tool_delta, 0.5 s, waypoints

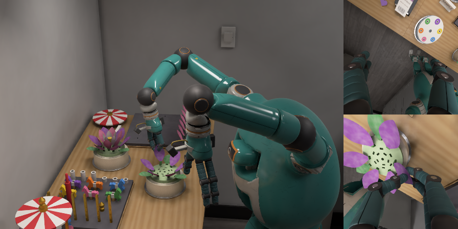R -66 1013 1705, 20 98 -9, -48 18 86, 0, tips 0 6 137, 12 17 148, -12 17 148. L 55 708 1021, 1 100 -1, -37 1 93, 126, tips 0 75 145, 12 -74 147, -12 -74 147. Base. Camera 1148, -1 45 89, 100 2 0

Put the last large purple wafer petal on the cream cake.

R497501507500499501500t500502499i500498499m500497499 L500500500 B500500500
